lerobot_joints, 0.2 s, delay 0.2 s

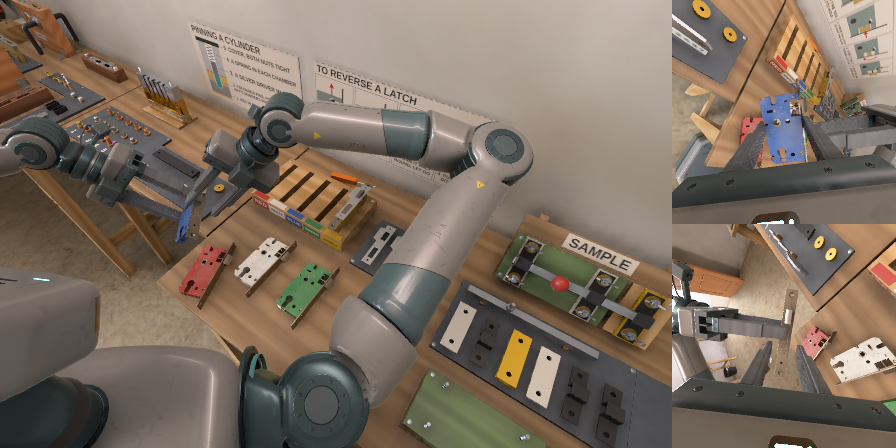R joints 108 47 -87 126 -62 51 78, 458 -24 1034, 0 71 -70, 0 -70 -71, 44. L joints 104 47 -89 124 -65 50 74, 486 28 999, 0 -70 -71, 0 -71 70, 69. Torso joints 559. Base. Camera -21 -252 1537, 62 -5 -78, -9 -100 -1
{"right_j1.pos": 108.4, "right_j2.pos": 47.2, "right_j3.pos": -87.1, "right_j4.pos": 126.4, "right_j5.pos": -61.7, "right_j6.pos": 51.0, "right_j7.pos": 77.8, "right_grip.pos": 34, "left_j1.pos": 104.3, "left_j2.pos": 46.9, "left_j3.pos": -89.0, "left_j4.pos": 123.8, "left_j5.pos": -64.7, "left_j6.pos": 50.5, "left_j7.pos": 73.9, "left_grip.pos": 54, "t1.pos": 558.9, "forward.pos": 0.0, "left.pos": 0.0, "turn_left.pos": 0.0}

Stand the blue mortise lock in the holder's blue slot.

{"right_j1.pos": 107.0, "right_j2.pos": 43.8, "right_j3.pos": -89.6, "right_j4.pos": 127.7, "right_j5.pos": -67.7, "right_j6.pos": 47.2, "right_j7.pos": 81.9, "right_grip.pos": 34, "left_j1.pos": 104.3, "left_j2.pos": 47.0, "left_j3.pos": -88.9, "left_j4.pos": 123.8, "left_j5.pos": -64.6, "left_j6.pos": 50.4, "left_j7.pos": 73.9, "left_grip.pos": 46, "t1.pos": 559.0, "forward.pos": -0.1, "left.pos": -0.2, "turn_left.pos": 0.0}
